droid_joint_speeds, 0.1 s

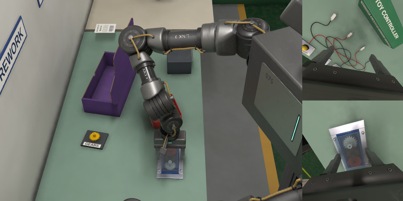R joints 81 37 -118 126 -66 -26 109, 350 -252 30, 0 0 -100, 92 -40 0, 76. L joints 53 -11 -15 57 16 -111 14, 669 97 142, 0 0 -100, 19 -98 0, 110. Torso joints 769. Camera 689 609 1240, -22 -68 -70, -94 35 -4

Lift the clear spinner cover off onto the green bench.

[0.02, -0.01, 0.01, 0.00, -0.01, 0.03, 0.00, 0.67, 0.00, 0.00, 0.00, -0.01, 0.00, 0.00, 0.00, 0.00, 0.000]
